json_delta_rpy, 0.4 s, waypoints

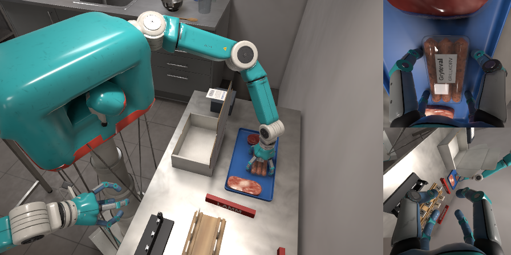R 288 -120 269, 15 81 -57, 78 26 57, 50, tips 0 -32 123, 31 0 123, 0 31 123, -31 0 123. L 464 436 15, 0 0 -100, 34 94 0, 114, tips 0 64 123, 64 0 123, 0 -63 123, -64 0 123. Base. Camera 652 -234 915, -45 52 -73, 76 65 0

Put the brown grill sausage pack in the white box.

{"right": {"position": {"x": 0.1, "y": 0.1, "z": 0.0}, "grip": 0.40, "thumb": {"thumb_x": 0.0, "thumb_y": -0.2, "thumb_z": 0.0}, "index": {"index_x": 0.4, "index_y": 0.0, "index_z": 0.1}, "middle": {"middle_x": 0.0, "middle_y": 0.4, "middle_z": 0.1}, "ring": {"ring_x": -0.3, "ring_y": 0.0, "ring_z": 0.1}}, "left": {"position": {"x": -0.3, "y": 0.5, "z": -1.4}, "rotation": {"roll": 0.0, "pitch": 0.1, "yaw": 0.0}, "grip": 0.76, "thumb": {"thumb_x": 0.0, "thumb_y": -12.0, "thumb_z": 0.0}, "index": {"index_x": -12.0, "index_y": 0.0, "index_z": 0.0}, "middle": {"middle_x": 0.0, "middle_y": 11.0, "middle_z": 0.0}, "ring": {"ring_x": 11.9, "ring_y": 0.0, "ring_z": 0.0}}, "base": {"forward": -0.3, "left": 0.0, "turn_left": 0.0}}
